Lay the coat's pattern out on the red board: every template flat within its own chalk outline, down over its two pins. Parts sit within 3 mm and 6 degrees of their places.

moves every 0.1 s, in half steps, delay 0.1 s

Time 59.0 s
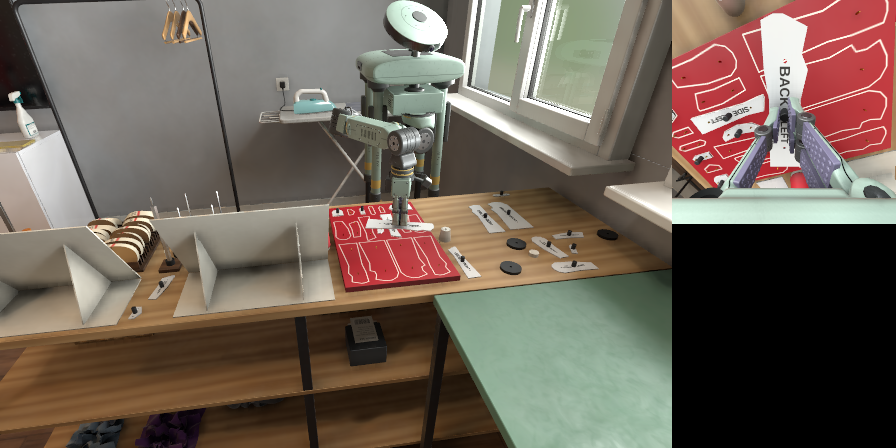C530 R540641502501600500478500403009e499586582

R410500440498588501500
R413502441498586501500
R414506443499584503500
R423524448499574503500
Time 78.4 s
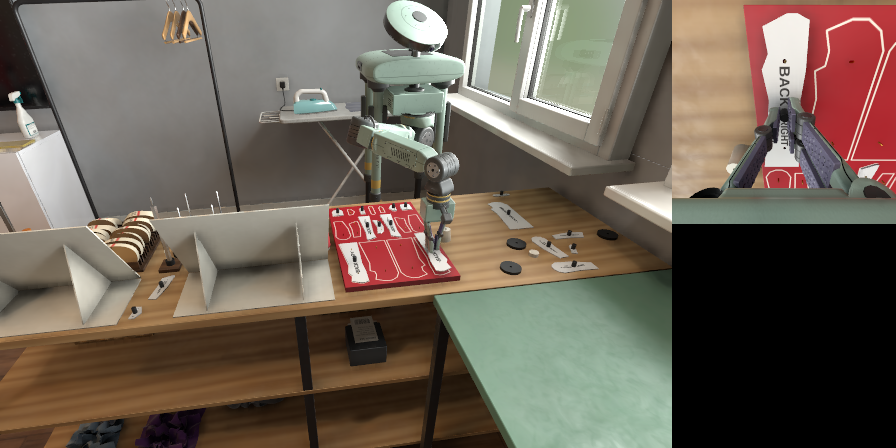C530 R563655486500600500401500487009e514590562

R498508501
R500510500
R500510500
R500510500
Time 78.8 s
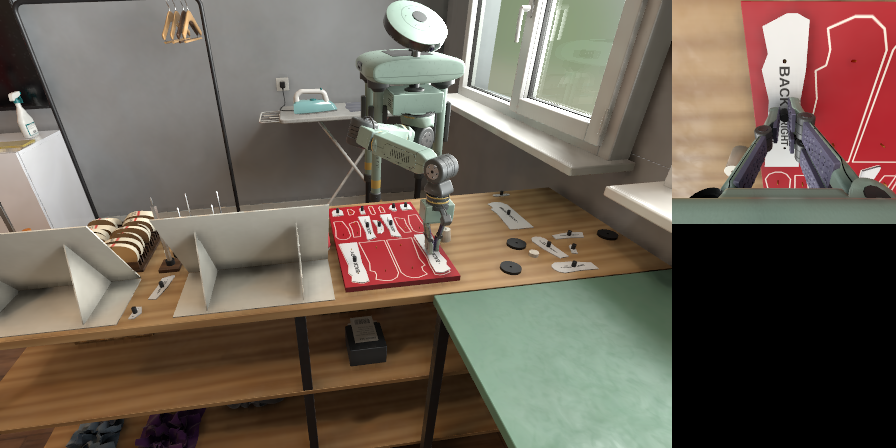C530 R563656486500600500401500487009e514590562

R500508500
hold
hold
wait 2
R500502500500500500512
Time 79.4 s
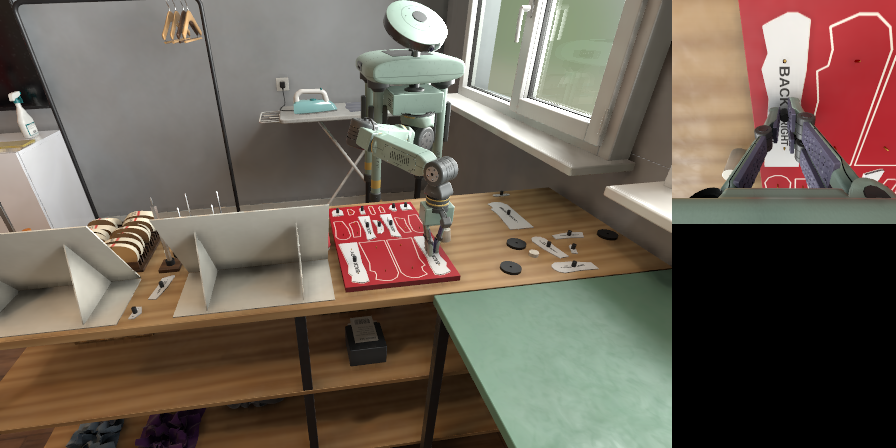C530 R563658486500600500401500487009e514591562

hold
hold
hold
hold
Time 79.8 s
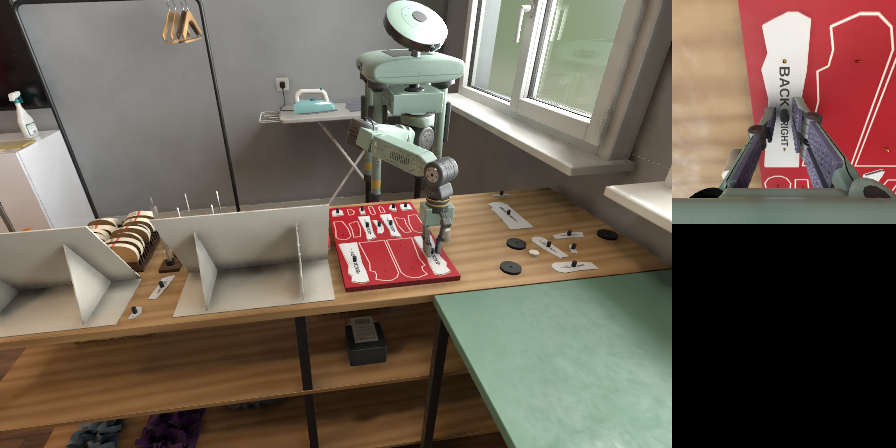C530 R563658486500600500401500487021e513591562

hold
R500492500
R500478500
R504462502500500500507
R513450508
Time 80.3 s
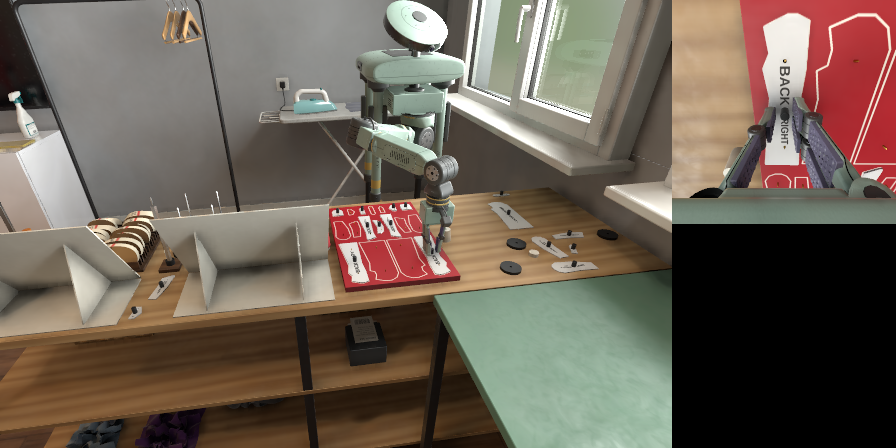C530 R563656486500600500401500487021e514590562

R530454523
R551472538
R569490554e500498500
R582500563e500514493
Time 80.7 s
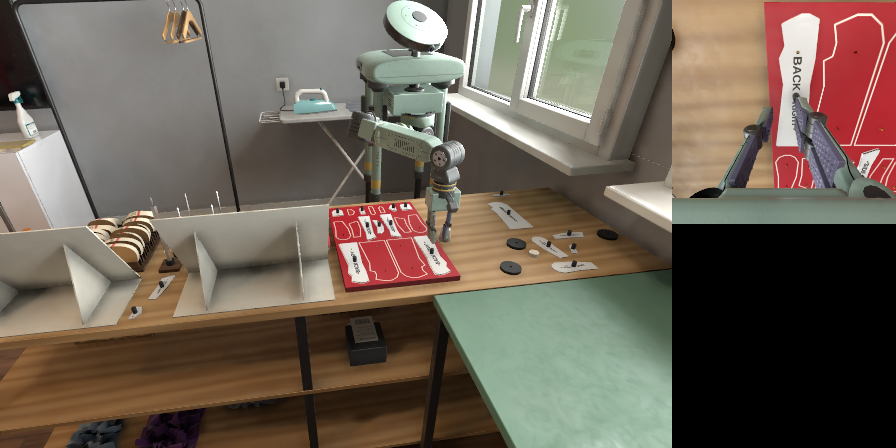C530 R569648490500600500401500487028e515585563

R587502566e508508490
R592500570e516494489
R589498570e524486486
R592500570e526502477
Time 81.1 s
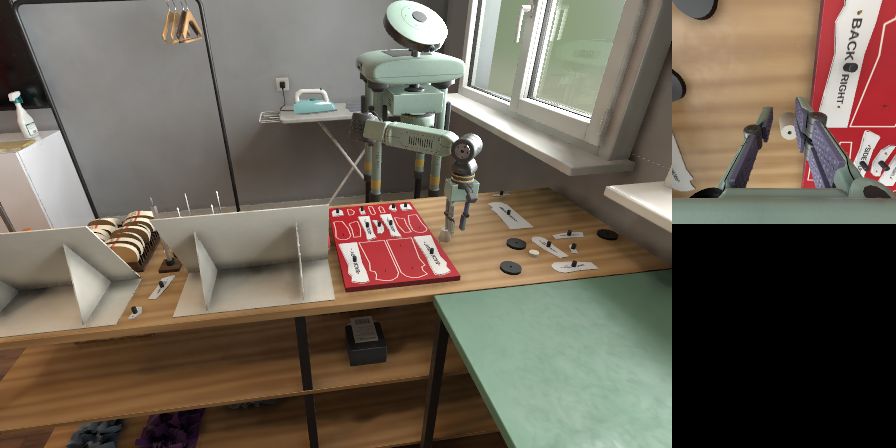C530 R584648502500600499401500487028e516586562

R589502570e529520468
R593502572e537516465
R592498570500500500500
R591500569
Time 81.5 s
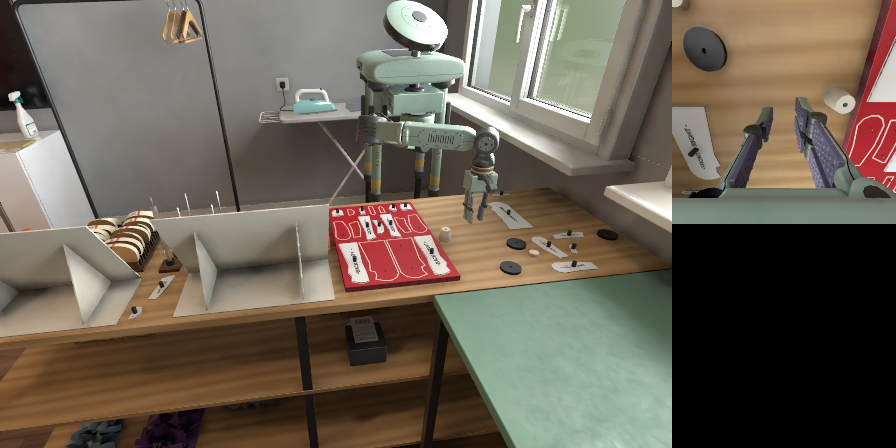C530 R605648519500600500401500487028e522587556

R591500569
R588500568e562516460
R589500570e568524458
R591502569e577510464
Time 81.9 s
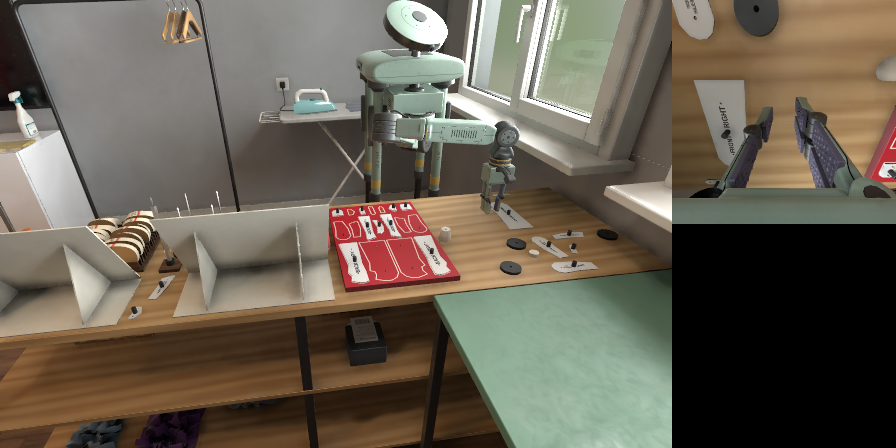C530 R623648534499600499401499487028e534585550

R588506568
R579514562
R563528549
R545542534
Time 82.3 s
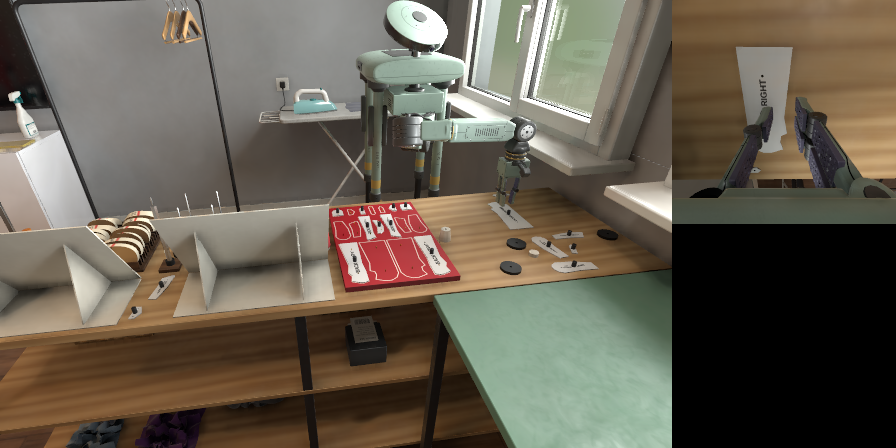C530 R639649546500600499401499487028e551586543

R526542521
R511532509
R504518502
hold
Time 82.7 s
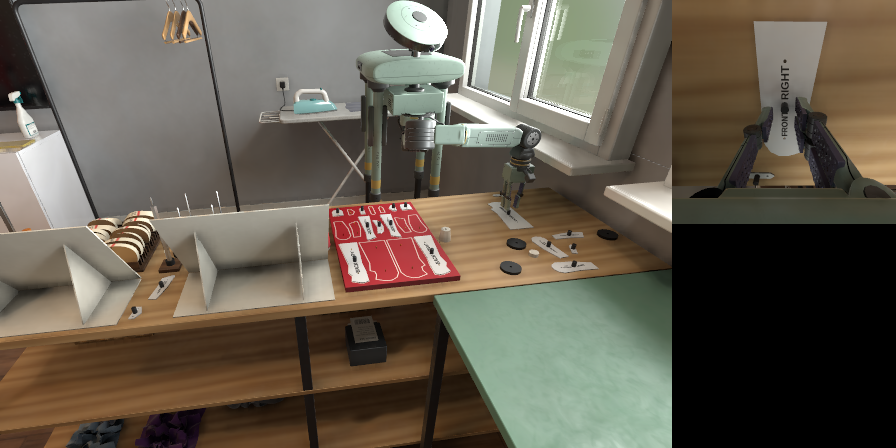C530 R647656553500600500401499488028e558588541

hold
hold
R499510498
R498522497500500500492
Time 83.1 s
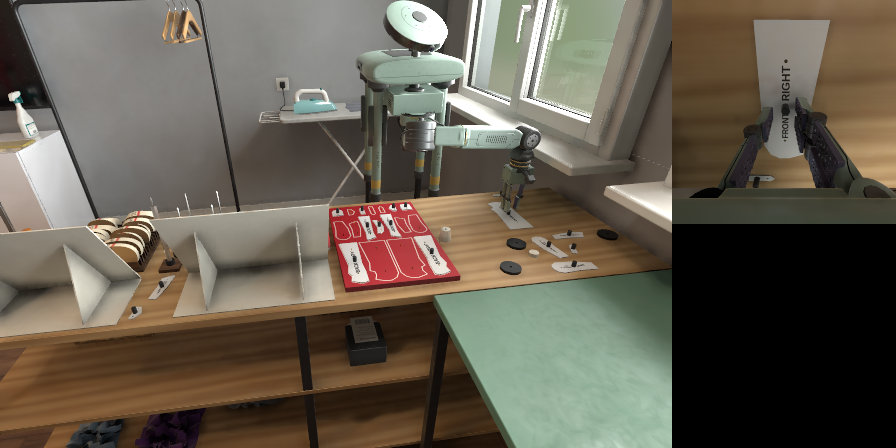C530 R648658553500600500401500487028e558588541

R497524499
R500516500500500500472
R500508500
hold
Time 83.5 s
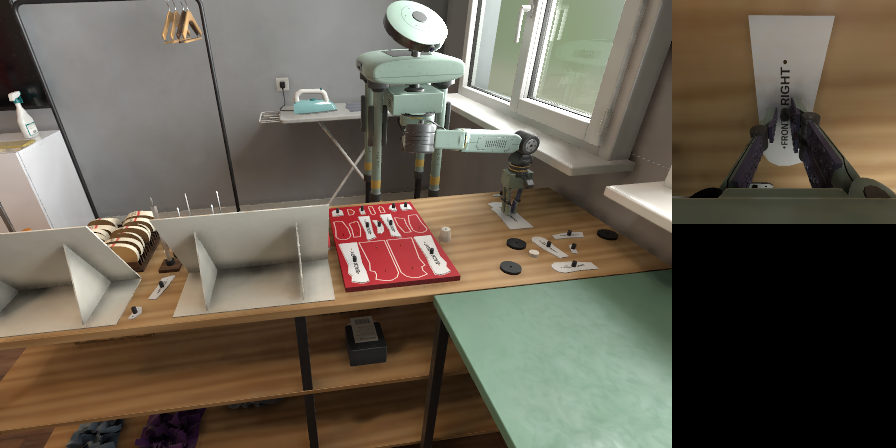C530 R648662553500600500401500487013e558590540

hold
hold
hold
R500498500
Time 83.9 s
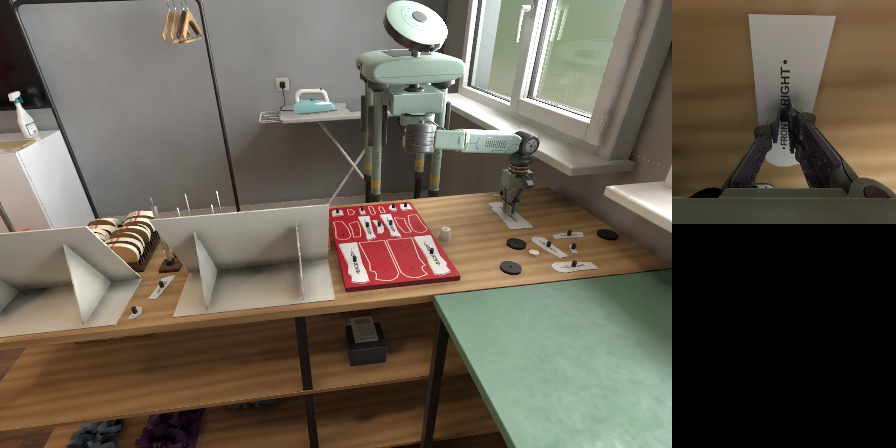C530 R647662552500600500401500487009e558590540

R500488500
R497470499500498500500
R488442494500492500500
R477422484500482500500
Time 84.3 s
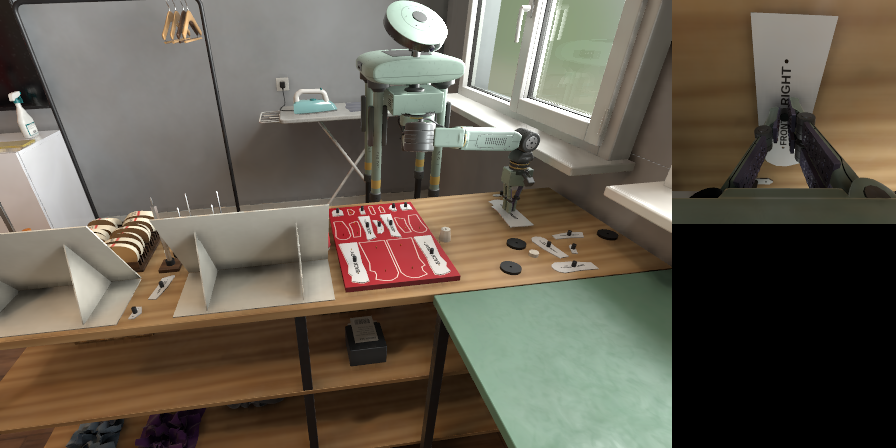C530 R647658552500600500401500486009e558589541

R456420472500466500500e453488516
R437434458501450502500
R420460448501434502500
R411480442501424502500
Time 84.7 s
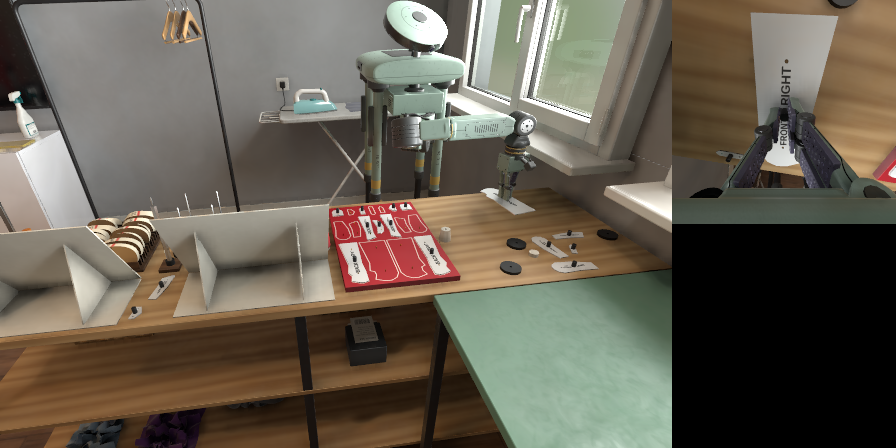C530 R637643546500600500409500460009e548586544

R408494440500420500500
R405498439500418500500
R409502441498420501500e429520532
R406502438498416501500e434506538
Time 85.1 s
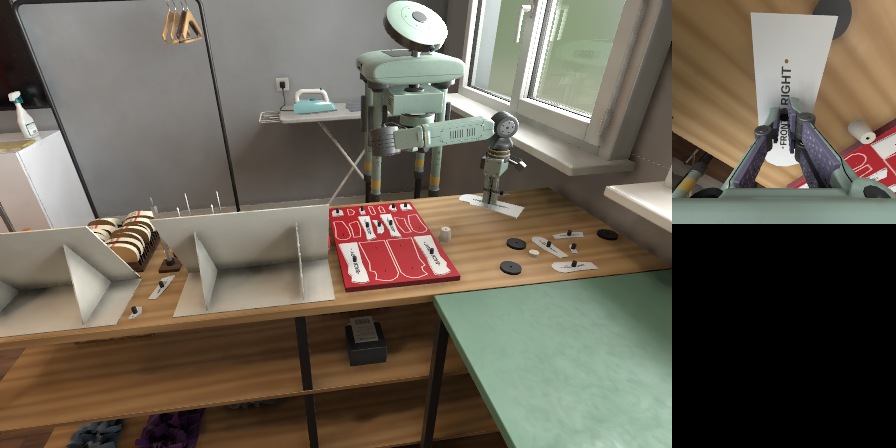C530 R618641533501600500445501416009e532594548

R408500440498418501500e440504539
R405500439500418500500e445502540
R408500440500418500500e452506536
R409500441498418501500e460490537
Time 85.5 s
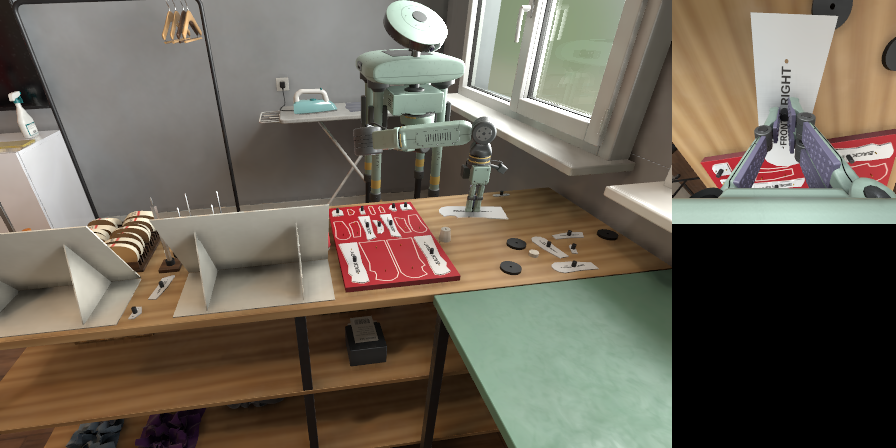C530 R599641520501600500500500400009e518596556

R406500441498416501500e465496534
R409500441498418501500e470504528
R408500440500418500500e475494527
R408500440498418501500e482496520
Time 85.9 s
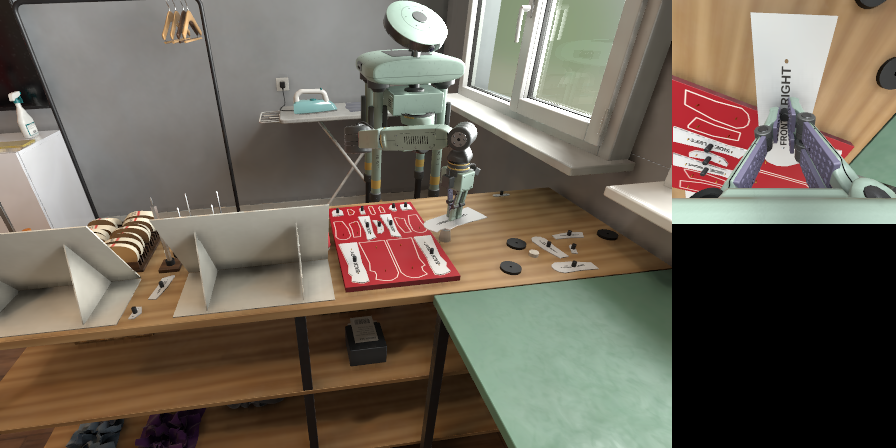C530 R580642508501600500556500417009e510596563

R408498440498418501500e485510513
R408500440498418501500
R409504441498420501500e495498506
R411510442498422501500e499492503
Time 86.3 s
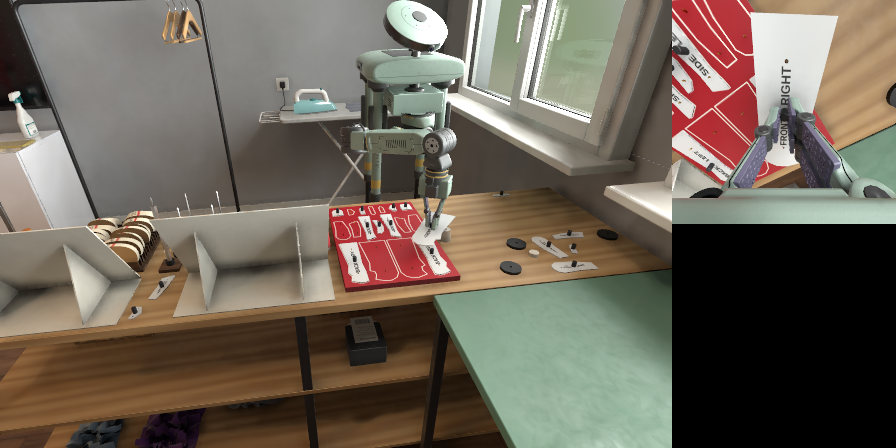C530 R560641495501600501592499461009e507597566

R420524448498432501500e501506497
R432544454498444501500
R454554469498460501500
R472550480498474501500
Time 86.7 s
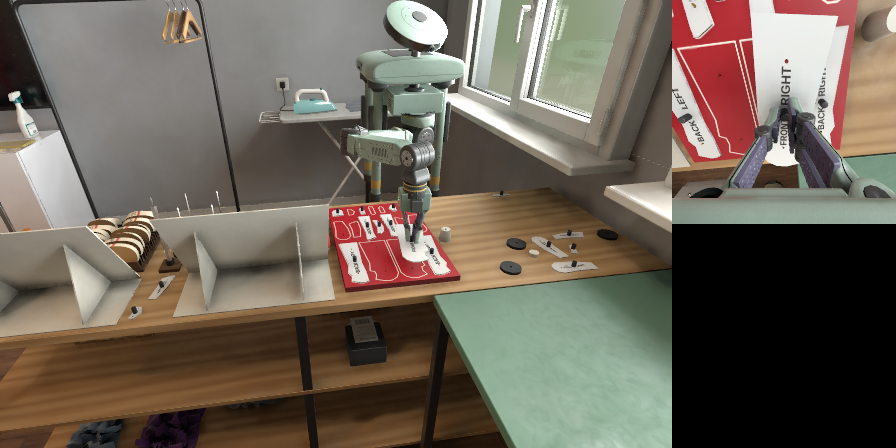C530 R545648485501600501600499505009e507599566

R490536492
R498524497
R503512501
hold
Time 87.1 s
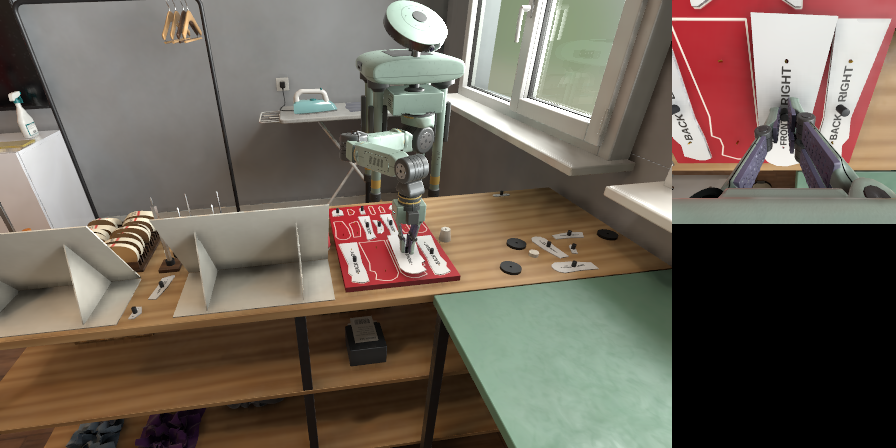C530 R542655483500600500599500513009e506603565

R500500500
hold
R500500500500498500500
R500500500500496500500
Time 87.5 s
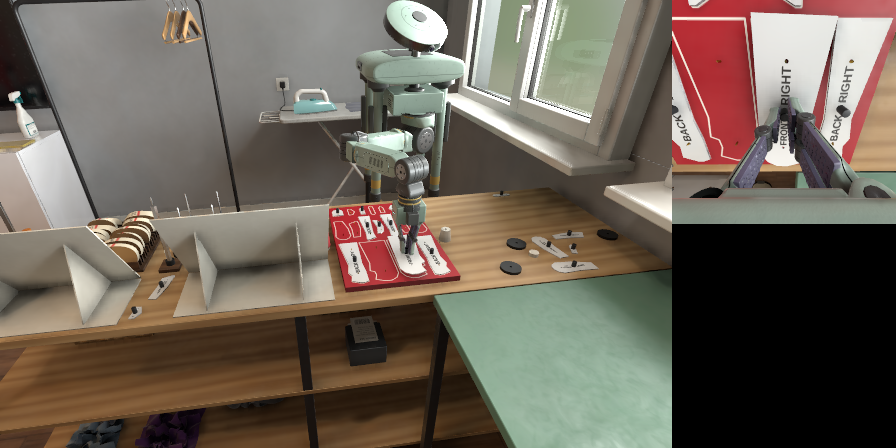C530 R542655483500600500599500512009e506604565

R500502500500494500500
R499506498
R500510500
R500510500
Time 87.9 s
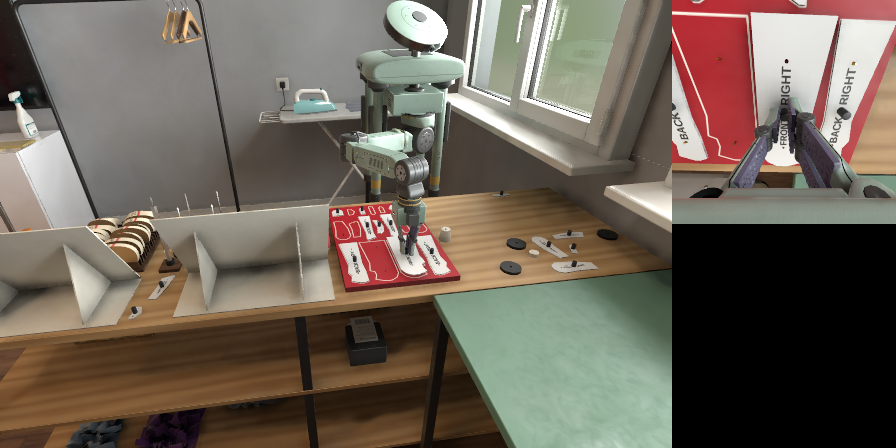C530 R542656483500600500599500516009e506604565

R500508500
R500506500
R500506500
hold
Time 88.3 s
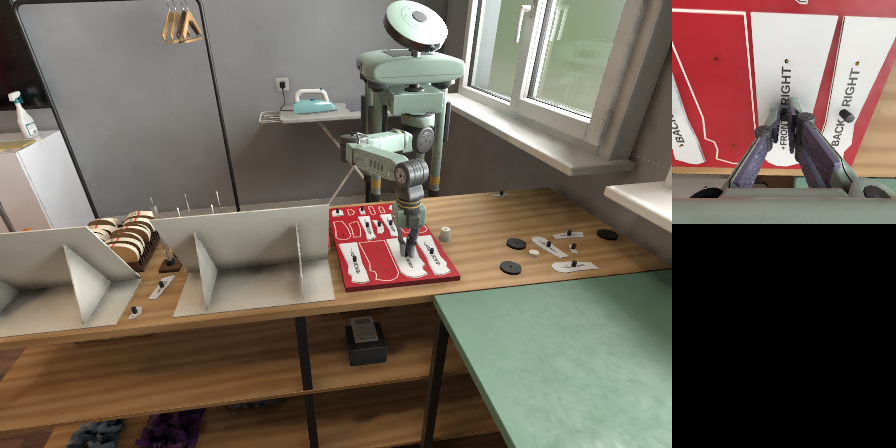C530 R542657483500600500599500516009e506605565

hold
R500502500500500500512
hold
hold
hold
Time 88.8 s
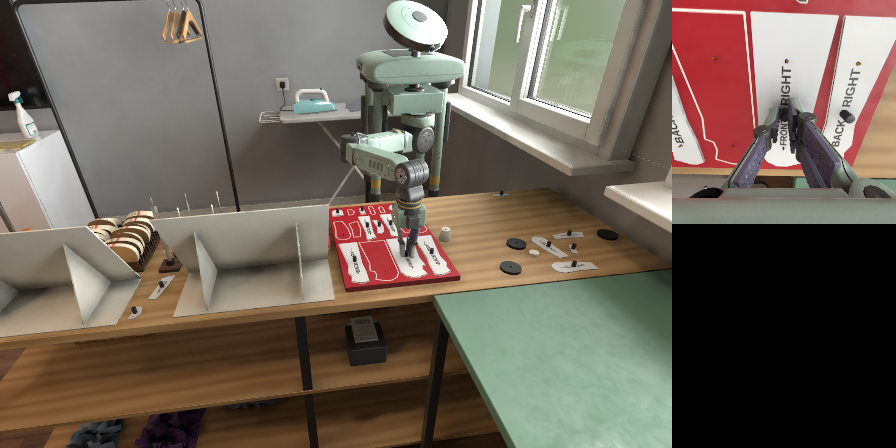C530 R542658483500600500599500516013e506605565

hold
hold
R500492500
R500480500
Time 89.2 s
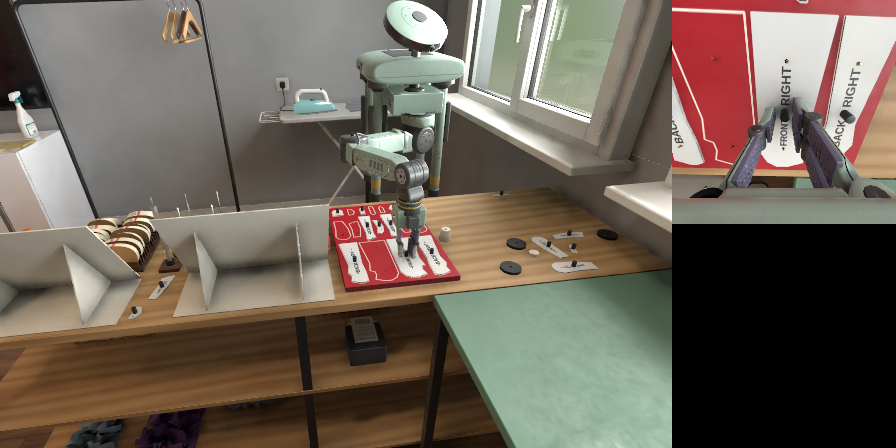C530 R542658483500600500599500516021e506605565

R504464499500500500507
R514452503
R534456503
R558472506
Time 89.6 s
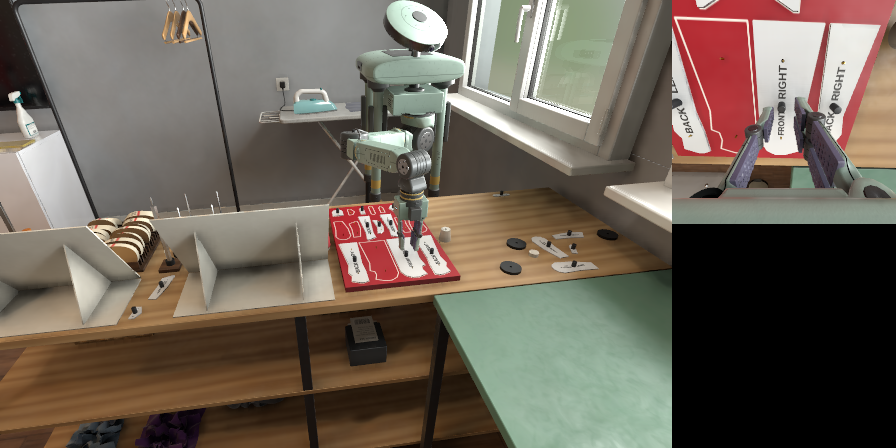C530 R544650483500600500599500516028e507602565

R582490509500498500500
R597500511
R608500513
R611500513500498500500
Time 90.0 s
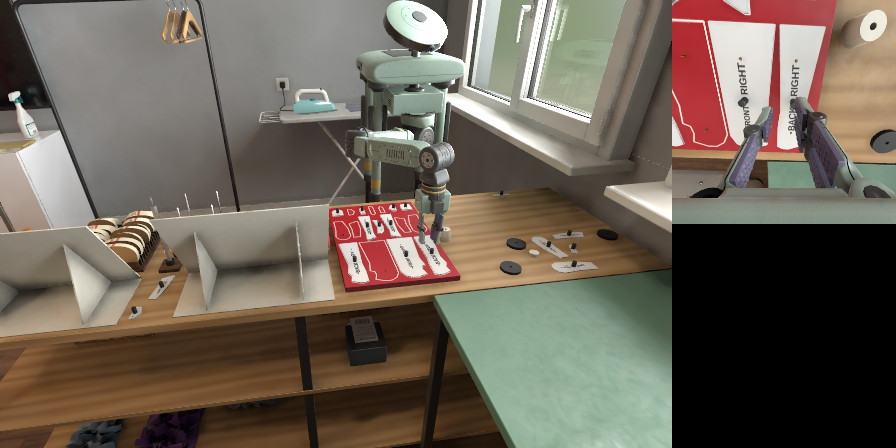C530 R562648485500600500599500516028e511599561

R610500512
R610500512502498499500
R611500513502498499500
R608500513500496500500
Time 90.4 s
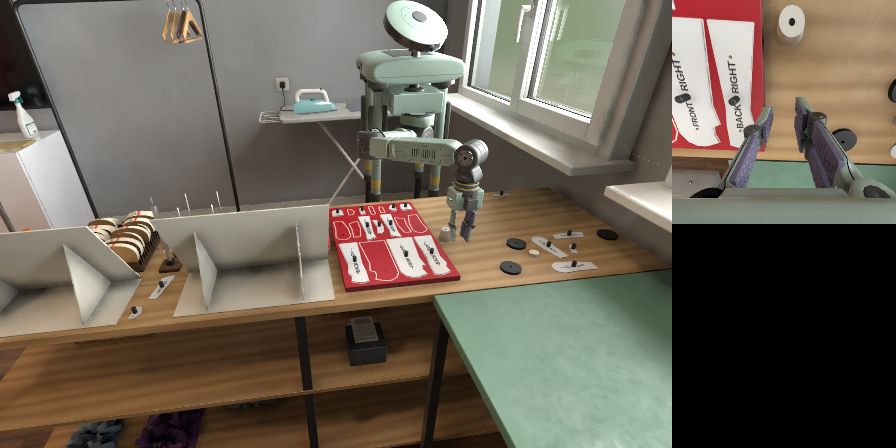C530 R585648488500600500598500518028e521598554

R608500513
R610500512
R610500512499498498500
R611500513499496498500
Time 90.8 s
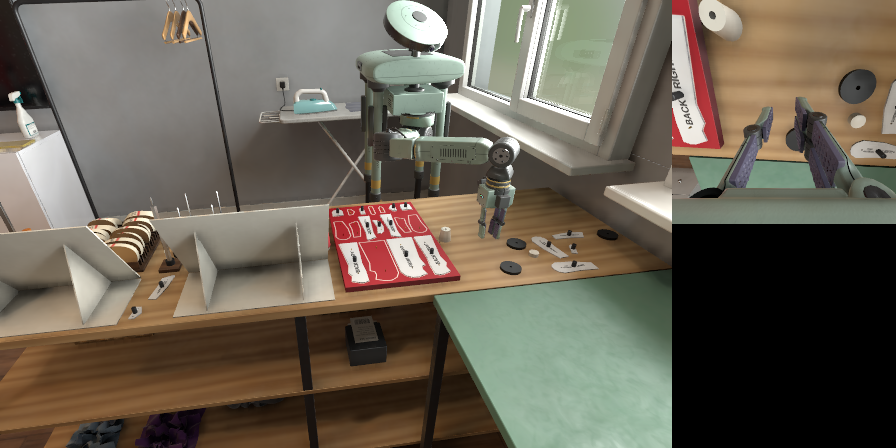C530 R607648491500600500598500519028e534597546

R608500513
R610500512
R608500513500498500500
R610500514
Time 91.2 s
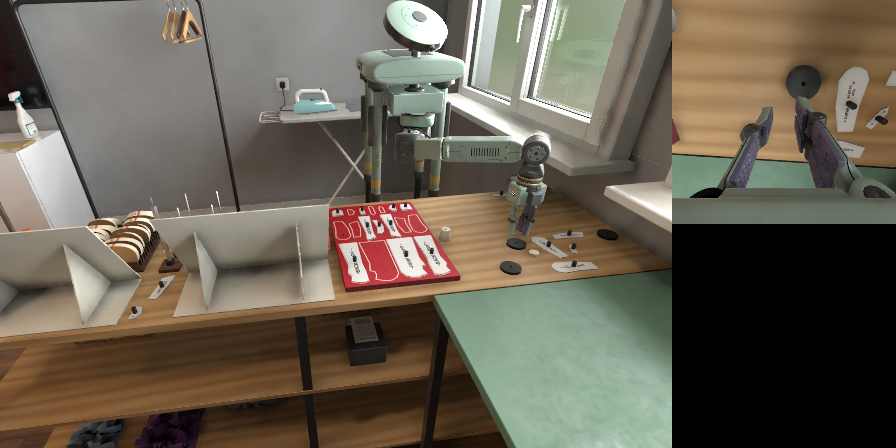C530 R630648494500600500598500521028e551597540

R603506512
R592518510
R573532508499498498500
R553542507
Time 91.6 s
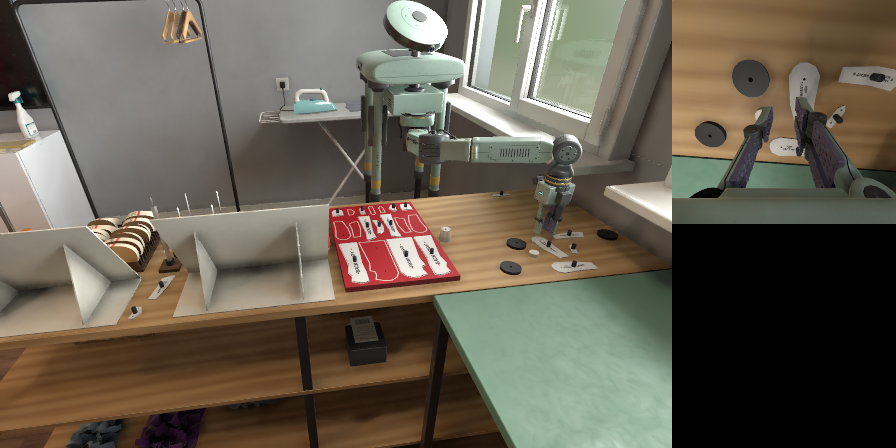C530 R651650497499600501598500522028e569598537

R531542503
R513532501
R503516501
hold
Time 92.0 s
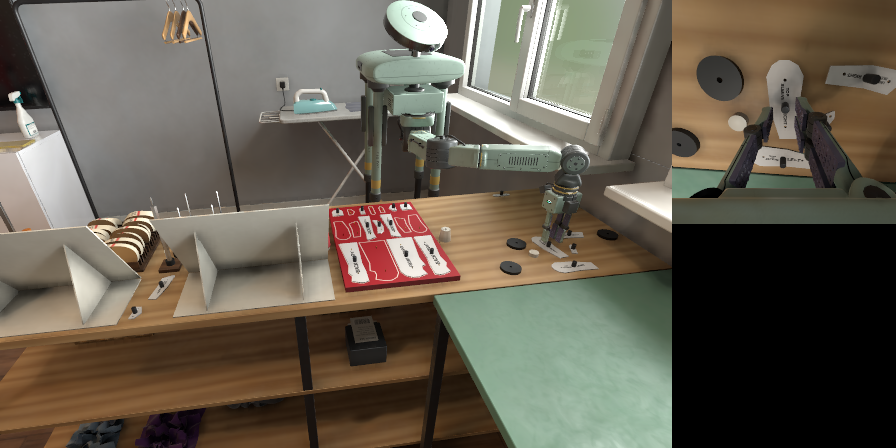C530 R656657498500600500597500523028e575602537

hold
hold
R500512500
R503522501500500500492
R503524501
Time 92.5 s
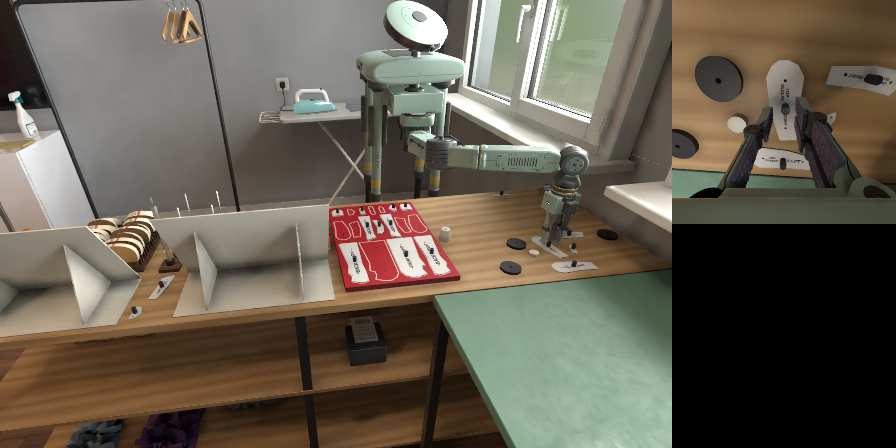C530 R656658498500600500597500523028e575602537

R500516500500500500472
R498510501
R500504500
hold
